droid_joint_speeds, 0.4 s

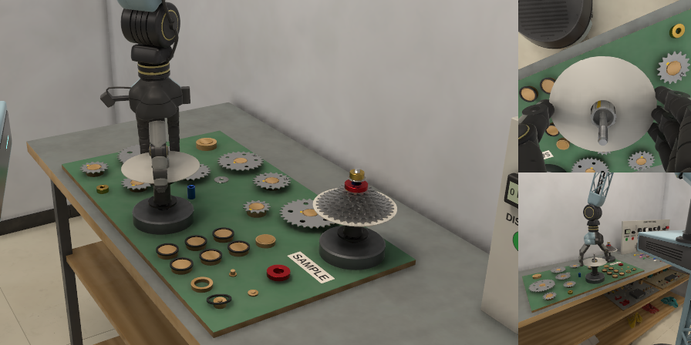R joints -43 34 3 125 -5 21 -34, 431 366 143, 1 0 -100, 11 99 0, 139, tips 0 -84 176, 30 77 178, 0 78 178, -30 79 178. Torso joints 602. Camera 300 -976 740, 22 88 -42, 97 -24 1

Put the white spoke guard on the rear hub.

[-0.01, 0.08, -0.01, -0.01, -0.01, -0.07, 0.01, 0.19, 0.000, 0.000, 0.000, 0.000, 0.000, 0.000, 0.000, 0.000, 0.000, 0.000, 0.000, 0.000, 0.000]
